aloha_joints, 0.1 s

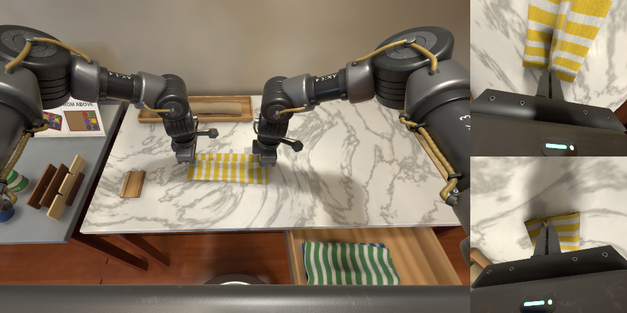R joints 91 8 -121 89 -58 -2 82, 534 -97 862, 7 0 -100, -100 3 -7, 2. L joints 92 15 -122 91 -57 -3 75, 541 147 863, 8 0 -100, -100 2 -8, 2. Torso joints 787. Base. Head 0 54. Camera 123 0 1472, 58 0 -81, 0 -100 0
[1.608, 0.259, -2.131, 1.595, -1.003, -0.056, 1.312, 0.02, 1.595, 0.146, -2.115, 1.549, -1.015, -0.037, 1.435, 0.02, 0.787, 0.000, 0.000, 0.000, 0.001, 0.950]

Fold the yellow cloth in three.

[1.587, 0.242, -2.137, 1.532, -0.993, -0.029, 1.276, 0.00, 1.575, 0.136, -2.124, 1.490, -1.004, -0.015, 1.395, 0.00, 0.787, 0.000, 0.000, 0.000, 0.004, 0.950]
